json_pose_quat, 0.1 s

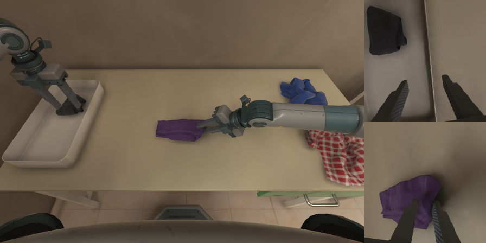R 500 -88 835, 28 58 -76, -33 -69 -64, 28. L 527 443 959, 0 1 -100, 4 -100 -1, 66. Base. Head 0 55. Camera 127 1 1422, 57 0 -82, 0 -100 0
{"right": {"position": [0.500, -0.088, 0.835], "rotation": [0.335, -0.916, 0.206, -0.075], "gripper": 0.028}, "left": {"position": [0.527, 0.443, 0.959], "rotation": [0.003, -1.000, -0.019, 0.002], "gripper": 0.066}, "base": [0.000, 0.000, 0.000], "head": [0.001, 0.959]}

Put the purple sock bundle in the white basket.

{"right": {"position": [0.495, -0.098, 0.849], "rotation": [0.335, -0.916, 0.207, -0.076]}, "head": [0.004, 0.958]}
